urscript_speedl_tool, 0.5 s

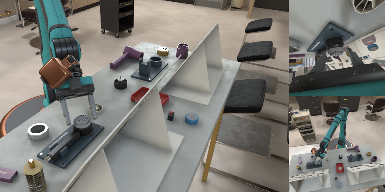R -167 479 622, 31 63 -71, 91 0 41, 66. Camera 537, 2 54 84, 100 -4 0

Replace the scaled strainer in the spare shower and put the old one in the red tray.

speedl(in_tool([-0.020, -0.070, -0.041, 0.07, 0.49, 0.09]), a=5)
rq_move(71)
